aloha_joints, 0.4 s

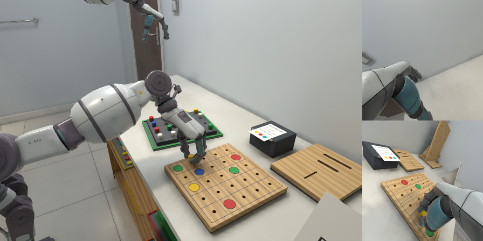R joints 18 29 9 95 -7 -93 68, 579 -616 57, 0 0 -100, 19 -98 0, 9, tips 21 44 153, 33 72 154, 8 74 154. L joints 102 22 -95 76 59 -65 63, 879 -3 341, 0 0 -100, -100 0 0, 119, tips 22 14 152, 30 -130 154, 6 -130 154. Torso joints 548. Camera 174 -1078 512, 55 69 -47, 77 -64 -3
[1.776, 0.381, -1.661, 1.335, 1.026, -1.142, 1.103, 1.00, 0.022, 0.014, 0.152, 0.030, -0.130, 0.154, 0.006, -0.130, 0.154, 0.320, 0.510, 0.151, 1.658, -0.114, -1.621, 1.192, 0.07, 0.021, 0.044, 0.153, 0.033, 0.072, 0.154, 0.008, 0.074, 0.154, 0.548]

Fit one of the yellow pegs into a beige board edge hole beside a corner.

[1.776, 0.379, -1.661, 1.332, 1.026, -1.142, 1.102, 1.00, 0.022, 0.014, 0.152, 0.030, -0.130, 0.154, 0.006, -0.130, 0.154, 0.316, 0.500, 0.151, 1.634, -0.116, -1.591, 1.201, 0.00, 0.022, 0.056, 0.149, 0.033, 0.065, 0.152, 0.008, 0.067, 0.151, 0.548]
